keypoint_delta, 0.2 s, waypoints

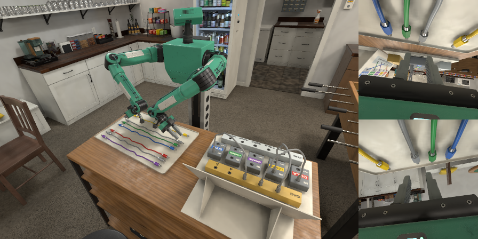R -412 713 1098, -64 62 45, -58 0 -81, 30. L -42 709 844, 65 63 -42, 55 0 84, 30. Base. Camera 775, -3 57 82, 100 5 0

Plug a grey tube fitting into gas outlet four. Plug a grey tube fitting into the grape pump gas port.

R501505500496498500497498499 L500505503502497496501497497 B500500500
